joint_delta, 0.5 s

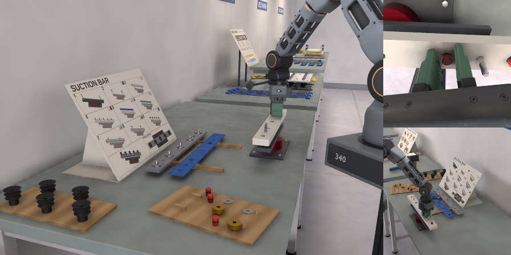R joints 85 31 109 0 41 -53, 95 -436 114, 0 0 -100, -54 -84 0, 23. Torso joints 541. Base. Camera 927 611 416, -41 -87 -27, -91 42 0

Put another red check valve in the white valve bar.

R491460505500535521507 B500500500
